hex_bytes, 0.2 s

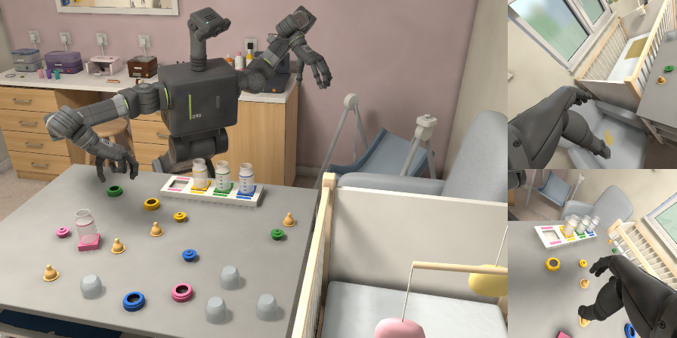R -420 660 1192, 1 100 0, 97 -1 25, 69, tips 15 4 124, 24 88 125, 7 89 125, -10 40 66, -22 39 60. L 190 501 1555, 11 98 -14, -61 18 77, 96, tips 15 12 123, 21 -106 124, 4 -106 125, -13 -107 122, -28 -104 102. Base. Camera 848, -1 47 88, 100 2 0

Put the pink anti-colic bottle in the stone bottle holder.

6B35BD8527FE80F85F4818008008008008008008008008008008008008008008008057FF800800800800000800800800800800800800800800800800800800800800800800800
